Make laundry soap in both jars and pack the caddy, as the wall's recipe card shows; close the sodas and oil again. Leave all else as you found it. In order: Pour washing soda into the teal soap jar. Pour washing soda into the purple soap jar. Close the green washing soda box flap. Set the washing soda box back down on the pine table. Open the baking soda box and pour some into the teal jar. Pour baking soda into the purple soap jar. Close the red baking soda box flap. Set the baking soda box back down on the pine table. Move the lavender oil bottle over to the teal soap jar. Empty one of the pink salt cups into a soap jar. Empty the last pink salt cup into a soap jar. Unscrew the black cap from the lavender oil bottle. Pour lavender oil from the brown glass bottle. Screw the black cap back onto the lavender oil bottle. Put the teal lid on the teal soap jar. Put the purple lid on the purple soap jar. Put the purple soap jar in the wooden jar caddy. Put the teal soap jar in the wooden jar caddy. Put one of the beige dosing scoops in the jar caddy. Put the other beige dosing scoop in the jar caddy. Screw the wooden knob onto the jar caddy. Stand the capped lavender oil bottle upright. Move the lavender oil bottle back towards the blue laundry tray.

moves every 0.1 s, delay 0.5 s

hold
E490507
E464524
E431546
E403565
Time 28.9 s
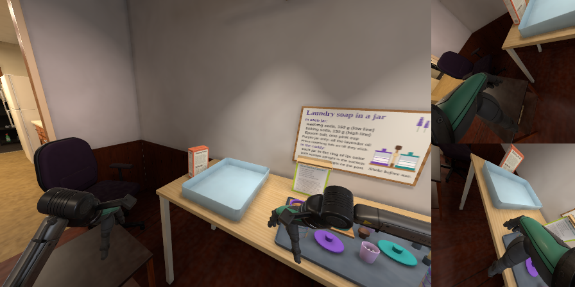C516 R554598338501600500477501597096t515488623i521606624m504606625r487607622l472604602e624545258 L426598339500600501524501403096t515512623i521394624m504394625r487393622l472396602e421602249 E487509

E392573
E401567
E430548
hold
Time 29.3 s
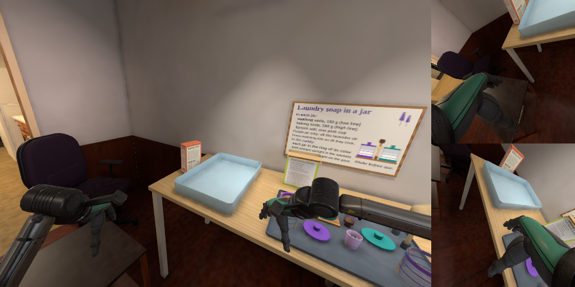C520 R540596344501600500466500594096t515488623i521606624m504606625r487607622l472604602e619543273 L413596329500600501535501406096t515512623i521394624m504394625r487393622l472396602e419600239 E479513

hold
hold
hold
hold
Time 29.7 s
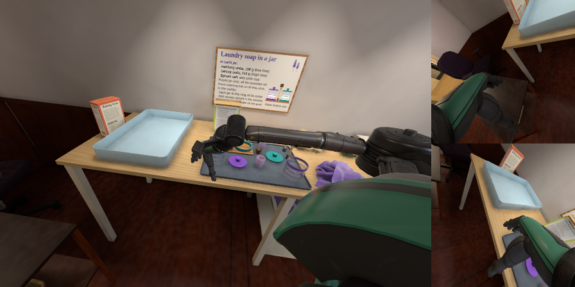C535 R487590351501600500430500572096t515488623i521606624m504606625r487607622l472604602e588537319 L378590286500600500570501429096t515512623i521394624m504394625r487393622l472396602e420594206 E455530

hold
hold
R499499499499500501500
R494497495497501503500
R487494488492501508500
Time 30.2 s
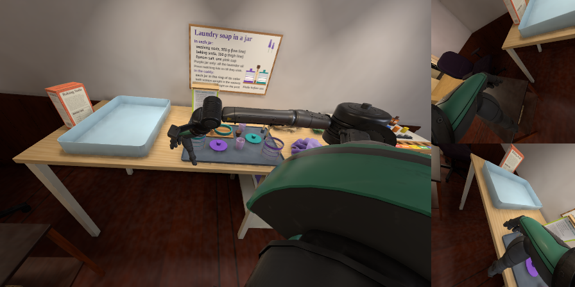C537 R481589351501600500426500568096t515488623i521606624m504606625r487607622l472604602e583537324 L374589280500600500574501433096t515512623i521394624m504394625r487393622l472396602e421593202 E452532

R478489480486502514500
R470481474480504518500
R464471468474505523500
R461460465468506527500
R460448465463508529500
R462435468457509531500e495507503 Le500500500
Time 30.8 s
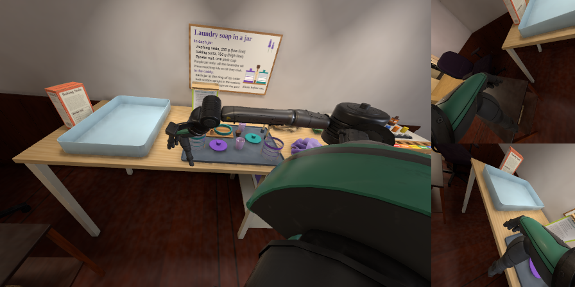C537 R476588347492599492427500568096t515488623i521606624m504606625r487607622l472604602e583537325 L374589280500600500574501433096t515512623i521394624m504394625r487393622l472396602e421593202 E452532

R468423475452510532500
R476416487448510531500
R485411500445509531500e496508502
R495414514443508530500e496510502
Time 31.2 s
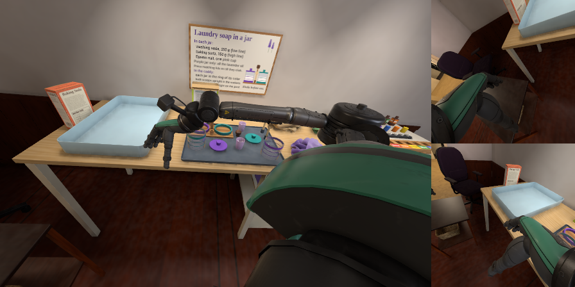C537 R459573332457579456433504574096t515488623i521606624m504606625r487607622l472604602e580538326 L374589280500600500574500433096t515512623i521394624m504394625r487393622l472396602e421593202 E452532

R505421527443507528500e498509501
R512432537445506527500
R517445543448506525500 L500498500
R520460545452505522500
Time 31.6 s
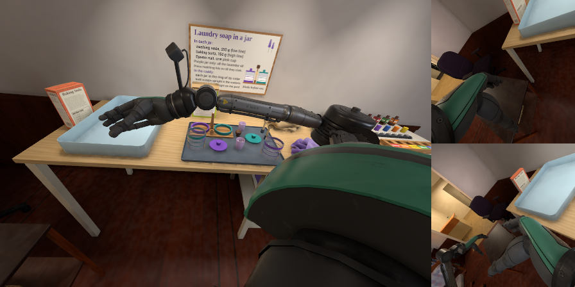C537 R445536322427508432436528572096t515488623i521606624m504606625r487607622l472604602e578541327 L374589280500600500574501433096t515512623i521394624m504394625r487393622l472396602e421593202 E452532

R520472542458503519500
R518483537465502516500
R516490530473502512500
R512495521481502509500
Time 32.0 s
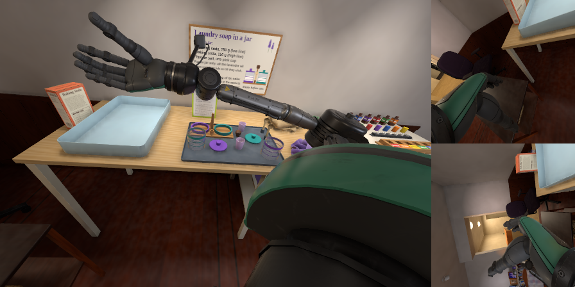C537 R447502335434432466426550545096t515488623i521606624m504606625r487607622l472604602e577545328 L374589280500600500574501433096t515512623i521394624m504394625r487393622l472396602e421593202 E452532

R507497511489501505500
R502499504495500502500
hold
hold
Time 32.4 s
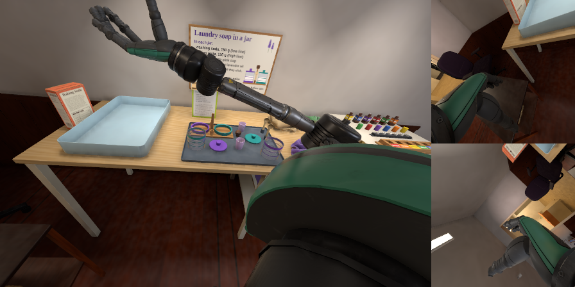C537 R456490354455412516414547519096t515488623i521606624m504606625r487607622l472604602e577547328 L374589280500600500574501433096t515512623i521394624m504394625r487393622l472396602e421593202 E452532

hold
R501500500499500501500
R503499503496501502500
R507498508492501504500e499503500
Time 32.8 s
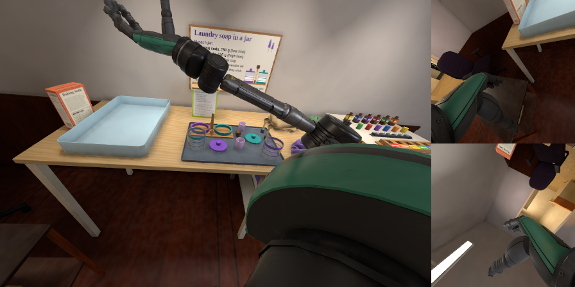C537 R459489360461413530411544513096t515488623i521606624m504606625r487607622l472604602e577548328 L374589280500600500574501433096t515512623i521394624m504394625r487393622l472396602e421593203 E452532

R510498512487502506500e499505500
R513500516481502507500e500505499
R516502519477502508500e501505498
R518508521473503509500e501507498
R519515522469503509500e501508498
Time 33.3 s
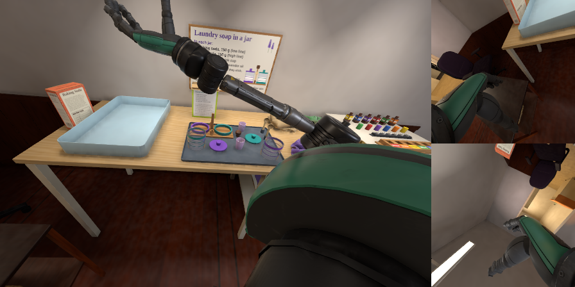C537 R460489361463413534410543513096t515488623i521606624m504606625r487607622l472604602e577548328 L374589280500600500574501433096t515512623i521394624m504394625r487393622l472396602e421593203 E452532

R520522520466503508500e502509497
R520531517462503508500e502509496
R520539513459503508500
R521547508454503508500e504509495
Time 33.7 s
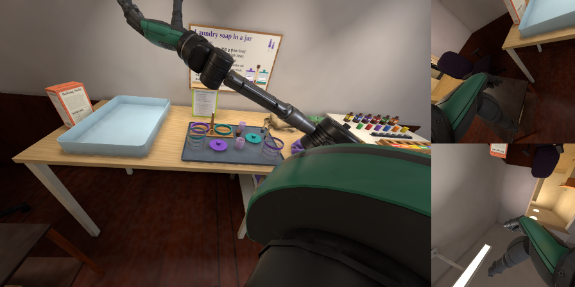C537 R467490369474424559406535504096t515488623i521606624m504606625r487607622l472604602e577550327 L374589280500600500574501433096t515512623i521394624m504394625r487393622l472396602e421593203 E452532

R523556503447504510500e505508495
R525561496441508513500e506507494
R526561488439512514500e506505494
R526554481442516513500e506503494
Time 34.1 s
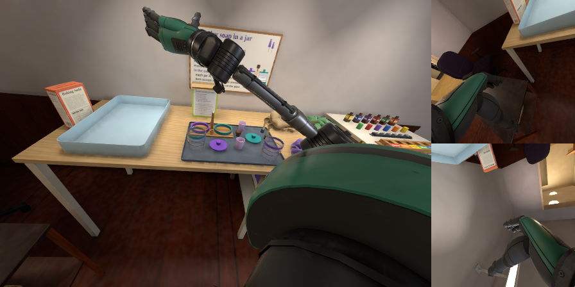C537 R476502379485463592403521493096t515488623i521606624m504606625r487607622l472604602e578555325 L374589280500600500574501433096t515512623i521394624m504394625r487393622l472396602e421593202 E452532

R524544477447518511500e506503495
R522533475453518509500e505501496
R520525475459517506500e505501496
R517517477466515504500e503500497
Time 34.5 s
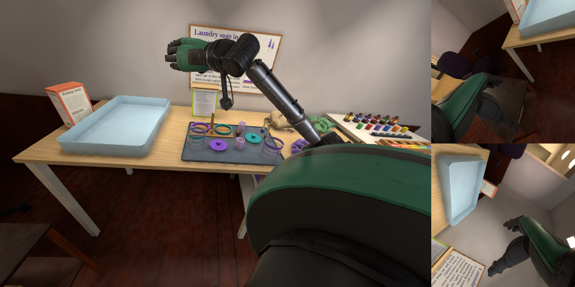C537 R486530379493539592400497494096t515488623i521606624m504606625r487607622l472604602e580559322 L374589280500600500574501433096t515512623i521394624m504394625r487393622l472396602e421593202 E452532

R514511480472512502500e503499498
R511508484479509501500e503498498
R507503490486507500500e502498499
R504501495493504499500
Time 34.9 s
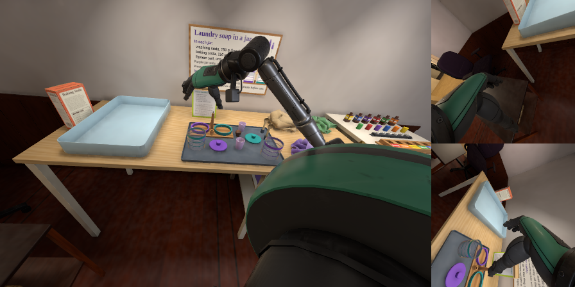C537 R497550367499591541404488526096t515488623i521606624m504606625r487607622l472604602e582560320 L374589280500600500574500433096t515512623i521394624m504394625r487393622l472396602e421593203 E452532

R501500498
R500500499500500500500
hold
hold
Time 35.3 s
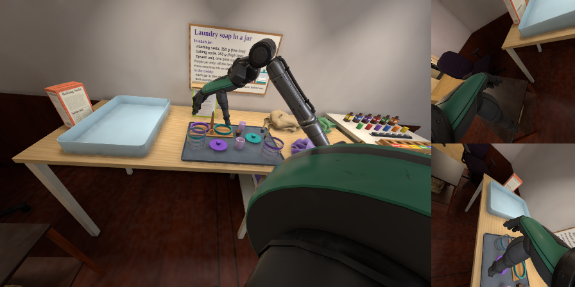C537 R502555357499600504410498544096t515488623i521606624m504606625r487607622l472604602e583561319 L374589280500600500574501433096t515512623i521394624m504394625r487393622l472396602e421593203 E452532

L500500499
L497502494500500499500
L492506484500499497500
L486511471501498495500e496504476
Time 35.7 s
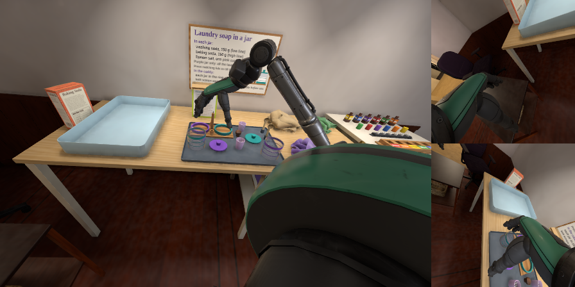C537 R503556356500600500411500546096t515488623i521606624m504606625r487607622l472604602e583561319 L374589280500600500574500433096t515512623i521394624m504394625r487393622l472396602e421593203 E452532

L481513457501498494500e494503464
L477512444501498494500e495501455
L476507434502497494500e496498447
R500500500 L479499428502498495500e497493441
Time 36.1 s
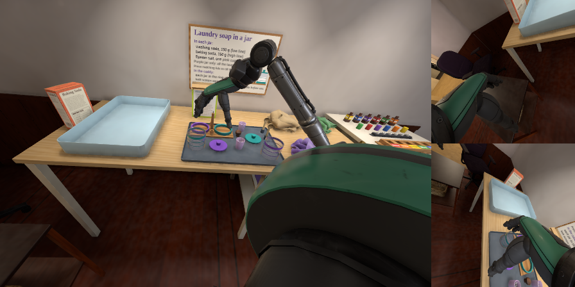C537 R503556356500600500411500546096t515488623i521606624m504606625r487607622l472604602e583561319 L373590277502600500574499433096t515512623i521394624m504394625r487393622l472396602e421594200 E452532

L483487426502499497500e497485438
L488475430502501500500e498477437
L495464438501504502500e498470440
L503456449500507504500e497463446
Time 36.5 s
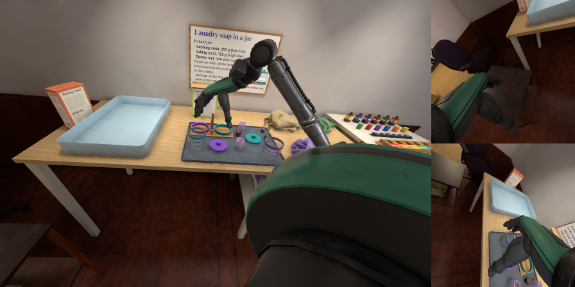C537 R503555356500600500411500546096t515488623i521606624m504606625r487607622l472604602e583561319 L364595254510599503577494436096t515512623i521394624m504394625r487393622l472396602e419594181 E452532

L509452463499509505500e497459454
L515451477499511505500e497457463
L519454488498512504500e496458471
L521462496498512503500e496463479
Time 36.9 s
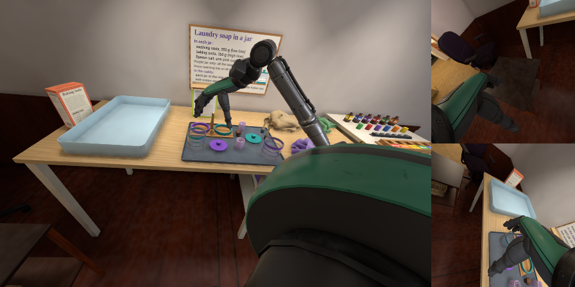C537 R503556356500600500411500546096t515488623i521606624m504606625r487607622l472604602e583561319 L359586224511599506575496434096t515512623i521394624m504394625r487393622l472396602e418585155 E452532

L519470501498511503500e496470486
L515478503498508502500e497477491
L509488503499505500500e498486496
L504495501500502500500
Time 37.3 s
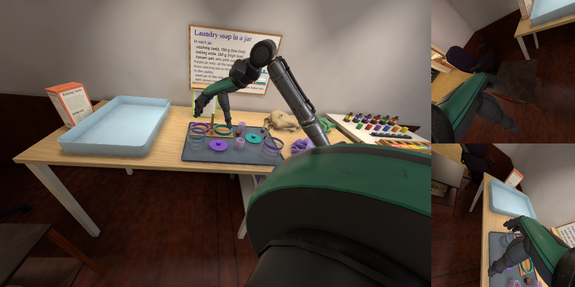C537 R503556357500600500411500546096t515488623i521606624m504606625r487607622l472604602e583561319 L364566212503600503564500423096t515512623i521394624m504394625r487393622l472396602e417568138 E452532

hold
hold
hold
hold
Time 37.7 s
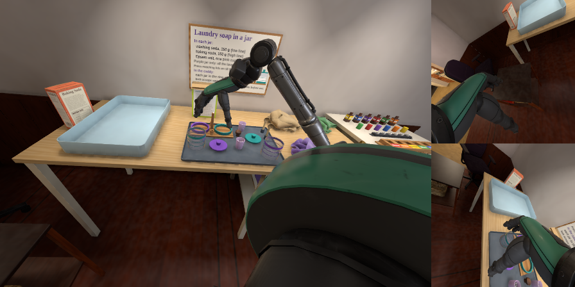C537 R503556356500600500411500546096t515488623i521606624m504606625r487607622l472604602e583561319 L371556213500600500554500416096t515512623i521394624m504394625r487393622l472396602e416558133 E452532

B502500498
B505500493
B509500487
B514499481
B518499476
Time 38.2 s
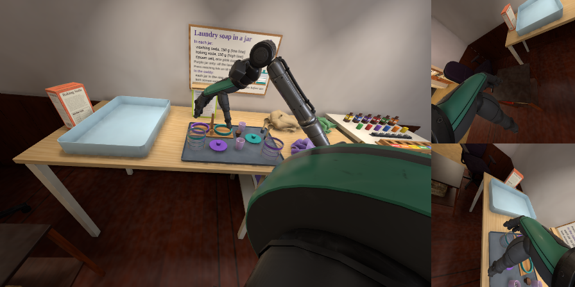C537 R503556356500600500411500546096t515488623i521606624m504606625r487607622l472604602e583561319 L371556213500600500554500416096t515512623i521394624m504394625r487393622l472396602e416558133 E452532

B522498470
B525498465
B529498460
B532498455
